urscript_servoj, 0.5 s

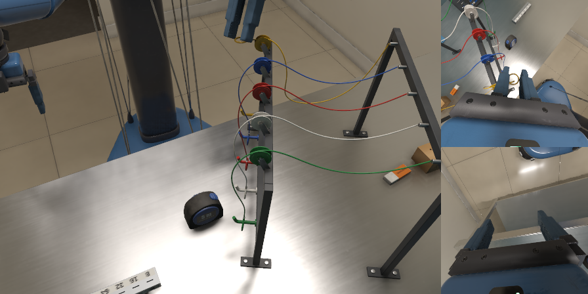R joints 27 -8 122 0 -109 -27, 355 -358 95, 8 -5 -100, 0 100 -5, 94. L joints -6 13 128 22 -109 141, 520 86 283, 43 -41 -80, -81 -56 -15, 24. Torso joints 772. Base. Camera 1057 -152 659, -61 23 -76, 35 94 0
servoj([0.4734, -0.1454, 2.1335, -0.0057, -1.8966, -0.4769]) # right
rq_move(0) # right
servoj([-0.1097, 0.2182, 2.2368, 0.3901, -1.8939, 2.4685]) # left
rq_move(189) # left
set_torso([0.772])
set_base([0.000, 0.000, 0.0000])

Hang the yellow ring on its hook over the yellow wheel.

servoj([-0.3506, 0.1352, 2.2025, -0.0328, -1.7929, 2.3911]) # left
rq_move(211) # left
